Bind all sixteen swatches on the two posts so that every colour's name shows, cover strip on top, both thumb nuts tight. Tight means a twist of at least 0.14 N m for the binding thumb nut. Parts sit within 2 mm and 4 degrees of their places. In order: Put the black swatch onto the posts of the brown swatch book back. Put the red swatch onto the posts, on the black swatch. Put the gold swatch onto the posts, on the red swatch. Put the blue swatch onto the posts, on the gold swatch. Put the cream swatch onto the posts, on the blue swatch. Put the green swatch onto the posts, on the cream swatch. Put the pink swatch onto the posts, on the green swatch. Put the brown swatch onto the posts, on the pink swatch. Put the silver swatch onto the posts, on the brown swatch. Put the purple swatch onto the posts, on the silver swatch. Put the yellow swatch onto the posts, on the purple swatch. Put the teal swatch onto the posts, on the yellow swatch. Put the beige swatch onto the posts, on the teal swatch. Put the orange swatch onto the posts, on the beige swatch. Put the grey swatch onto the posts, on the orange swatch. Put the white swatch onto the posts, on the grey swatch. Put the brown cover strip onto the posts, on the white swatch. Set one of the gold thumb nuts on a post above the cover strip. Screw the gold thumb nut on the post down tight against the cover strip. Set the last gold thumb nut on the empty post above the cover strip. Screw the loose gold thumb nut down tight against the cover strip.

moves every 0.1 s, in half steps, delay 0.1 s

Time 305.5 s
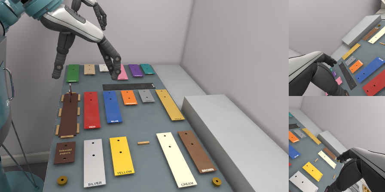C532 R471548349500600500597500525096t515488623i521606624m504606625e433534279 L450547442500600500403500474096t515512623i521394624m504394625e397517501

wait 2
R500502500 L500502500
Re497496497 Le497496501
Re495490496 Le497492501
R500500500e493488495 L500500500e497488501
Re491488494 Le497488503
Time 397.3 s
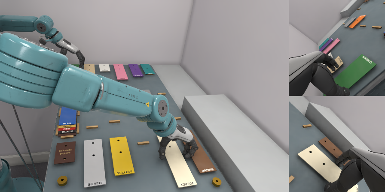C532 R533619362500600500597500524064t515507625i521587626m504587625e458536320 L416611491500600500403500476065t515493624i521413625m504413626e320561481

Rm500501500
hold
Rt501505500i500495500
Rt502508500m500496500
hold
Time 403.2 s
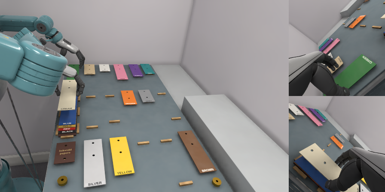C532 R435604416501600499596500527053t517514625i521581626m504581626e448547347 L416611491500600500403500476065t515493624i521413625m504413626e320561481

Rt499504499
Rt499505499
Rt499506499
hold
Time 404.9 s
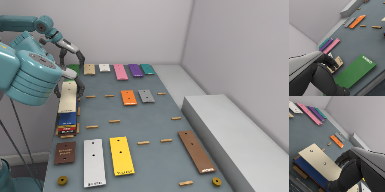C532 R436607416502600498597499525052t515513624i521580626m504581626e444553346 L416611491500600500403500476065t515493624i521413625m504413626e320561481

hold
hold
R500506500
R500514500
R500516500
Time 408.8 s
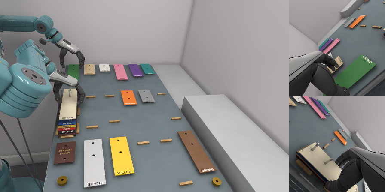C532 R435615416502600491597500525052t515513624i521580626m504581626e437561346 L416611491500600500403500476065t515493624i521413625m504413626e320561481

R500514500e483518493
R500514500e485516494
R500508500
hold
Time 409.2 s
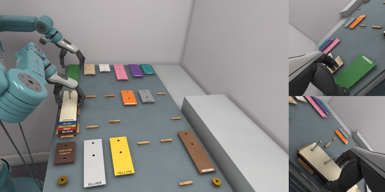C532 R435617416502600491597500525052t515513624i521580626m504581626e434564345 L416611491500600500403500476065t515493624i521413625m504413626e320561481

hold
Rt500502500i500498500m500499500
Rt500501500i500500501m500499500
Rt500499500i500501500m500501500
Rt500498500i500502500m500502500
Rt500498500i500502499m500503500
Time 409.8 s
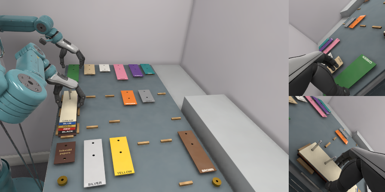C532 R435618416502600491597500525055t515512624i521581626m504582626e434565345 L416611491500600500403500476065t515493624i521413625m504413626e320561481

Rt500497500i500503500m500503500
Rt500496500i500505500m500505500
R500498500i500504500 L500502500
R500490500i500502499m500502499 L500512500
R500480500e495504496 L502524501
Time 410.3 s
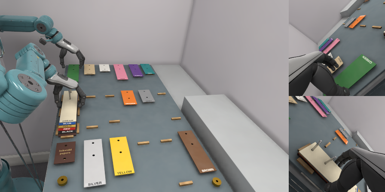C532 R435618416502600491597500525064t515508624i521587626m504587626e434565345 L416611491500600500403500476065t515493624i521413625m504413626e320561481

R500472500t500499500e491510496 L502530501
R498468499 L501530498
R500472500 L500526500
R502480501 L500522500
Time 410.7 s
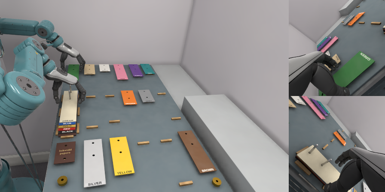C532 R435612416502600491597500525065t515507624i521587625m504587625e433566344 L416617491500600500403500476065t515493624i521413625m504413626e321563480

R500490500 L500514500
hold
hold
hold
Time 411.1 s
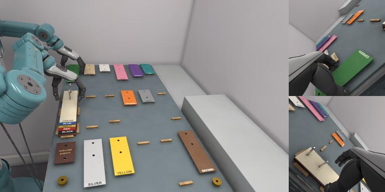C532 R435609416502600491597500525065t515507624i521587625m504587625e434565345 L416620491500600500403500476065t515493624i521413625m504413625e321564479

Lt501491500i500505500m500504500
hold
Lt501492500i500505500m500504500
Li500504500
Lt501494500i500504500
Lt501493500
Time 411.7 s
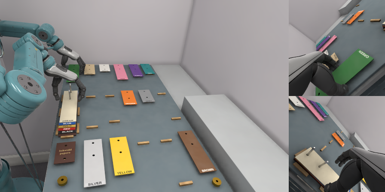C532 R435609416502600491597500525065t515507624i521587625m504587625e434565345 L417620491500600500403500476054t516485625i521418625m504415625e321564479

Lt501492500
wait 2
R509498488 L500488500t500494500
R521496474502502501500 L501470498
R534494457 L503450493
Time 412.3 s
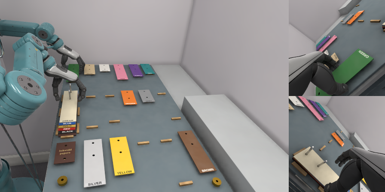C532 R437609414502600491597500525065t515507624i521587625m504587625e434565344 L416618491500600500403500476052t516484625i521417625m504416625e321563479

R543492446502500501500 L505438483t499499499m500502500
R552492432502500501500e533486423 L511436461t499501499m500503500
R560490423504500501500e533480410 L517442436t499501499
R564488418504500501500e528476401 L522462416m500503500
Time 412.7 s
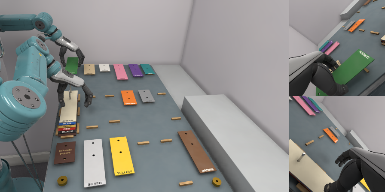C532 R447607402502600493597500524065t515507624i521587625m504587625e440564331 L418605485500600500403500476054t515487625i521419625m504418625e321562481

R565488416504500501500e520472400 L525480404t500496499
R567488417e514468400 L526490401t500493500m500502500
R568488415502500501500e506464402 L527494399498500499500
R566488414504500501500e499460403 L525496398
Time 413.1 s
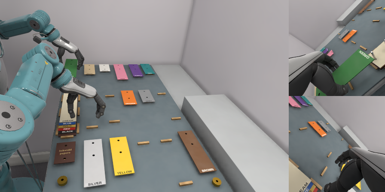C532 R461605384501600496597500525065t515507624i521587625m504587625e444558309 L423601465500600500403500475053t515487624i521419625m504419626e329570476

R565488416504500500500e493458407 L525496398t500493500
R562490419504500500500e490458416 L525496398t500491500m500503500
R560490425 L527496399
R552490434502500501500 L525496403
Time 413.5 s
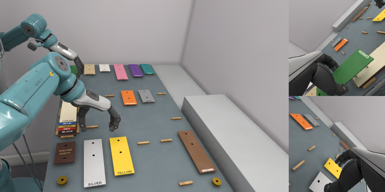C532 R474602366501600499597500525065t515507624i521587625m504587625e443549290 L429600443500600500403500475052t515485625i521418625m504418626e341580463

R543492446502500501500 L524496406
R531494460 L520496417t500493499m500504499e543512446
R521496474 L516498433e542506476
R511498487 L512508453e530502490
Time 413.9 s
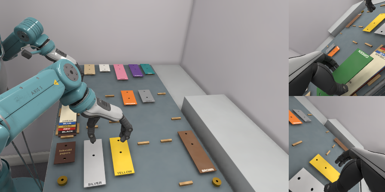C532 R483601356500600500597500525065t515507624i521587625m504587625e440543280 L433599424500600500403500475052t515485625i521418625m504418626e352585449

L508516469e512502492
L505518481e503500499
L501518492e500498511
R500500500502500501500 L501514498e499498513
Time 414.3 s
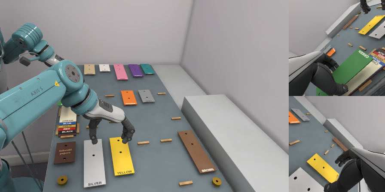C532 R484600355500600500597500525065t515507624i521587625m504587625e440542278 L435603417500600500403500475052t515485625i521418625m504418626e356586447

hold
hold
hold
L500502500502500501500
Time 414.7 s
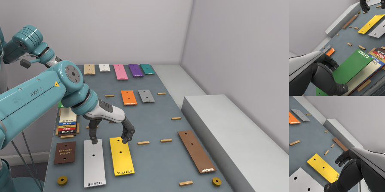C532 R484600355500600500597500525065t515507624i521587625m504587625e440542278 L435604417500600500403500475052t515485625i521418625m504418626e356585449

L500504500504500500500
L501504498
L501506498
L500506500
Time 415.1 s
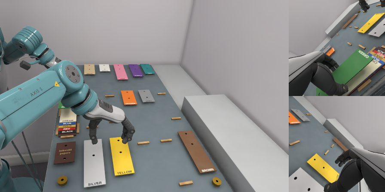C532 R484601355500600500597500525065t515507624i521587625m504587625e440542278 L435605417500600502403501475052t515485625i521418625m504418626e356586449

hold
L500504500
L500506500
hold
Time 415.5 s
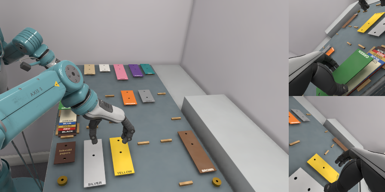C532 R484600355500600500597500525065t515507624i521587625m504587625e440542278 L435606417500600502403501475052t515485625i521418625m504418626e355585449

L500504500
L500502500
hold
hold
L500506500
